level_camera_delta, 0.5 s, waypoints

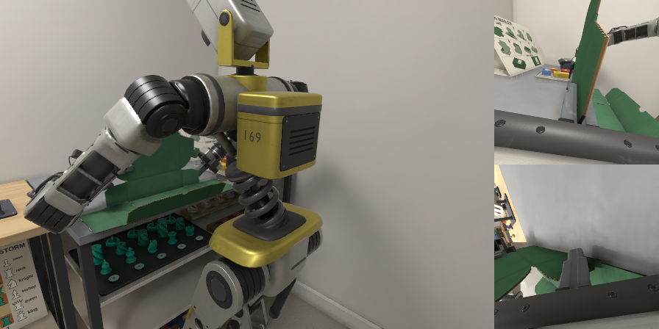R -210 388 1095, -65 63 -41, 45 76 46, 0. L -391 294 903, 70 -11 70, 71 5 -70, 2. Base. Camera 1217, 1 29 96, 100 -3 0

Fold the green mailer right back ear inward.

R505495425500500500500 L500502500498500502498 B500500500
